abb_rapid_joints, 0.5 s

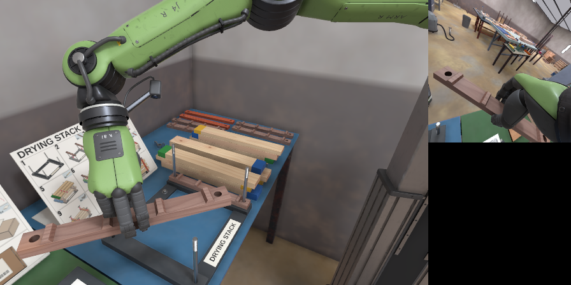R joints -55 98 39 71 74, 316 -669 316, -2 4 -100, 86 51 0, 26, tips 15 25 124, 24 66 125, 6 66 125, -10 43 55. Torso joints 876. Base. Camera 570 -500 609, -85 -17 -50, -21 98 3
MoveAbsJ [-55.2,97.6,39.2,70.9,73.8], vmax, fine, tool0;
g_MoveTo 26.0;
Set_thumb [15.0,24.9,124.4];
Set_index [24.2,65.8,125.3];
Set_middle [5.9,66.1,125.3];
Set_ring [-9.9,42.8,55.5];
Set_torso [876.2];
Set_base [0.0,0.0,0.0];

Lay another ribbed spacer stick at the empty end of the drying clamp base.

MoveAbsJ [-54.8,88.9,37.8,62.4,82.8], vmax, fine, tool0;
g_MoveTo 11.0;
Set_thumb [17.9,47.1,118.3];
Set_index [22.8,54.7,121.6];
Set_middle [5.5,56.3,121.4];
Set_ring [-9.9,42.9,55.4];
